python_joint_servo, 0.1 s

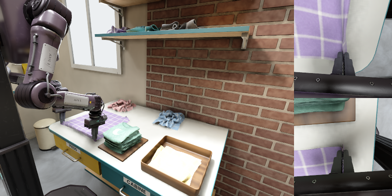R joints -29 12 -11 100 -31 -76 -46, 219 -175 26, -15 0 -99, -99 -1 15, 2. L joints -21 25 -19 98 -55 -67 -11, 215 183 24, -14 0 -99, -99 0 14, 2. Torso joints 942. Base. Camera -239 -855 530, 78 53 -32, 57 -82 1
right.servo_j([-0.504, 0.210, -0.188, 1.753, -0.540, -1.325, -0.802])
right.gripper.move(0.002)
left.servo_j([-0.360, 0.432, -0.338, 1.702, -0.961, -1.176, -0.198])
left.gripper.move(0.002)
torso.move(0.942)
base.move(0.000, 0.000, 0.000)

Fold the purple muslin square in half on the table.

right.servo_j([-0.503, 0.211, -0.189, 1.751, -0.539, -1.326, -0.802])
right.gripper.move(0.030)
left.servo_j([-0.360, 0.431, -0.337, 1.701, -0.962, -1.177, -0.198])
left.gripper.move(0.030)
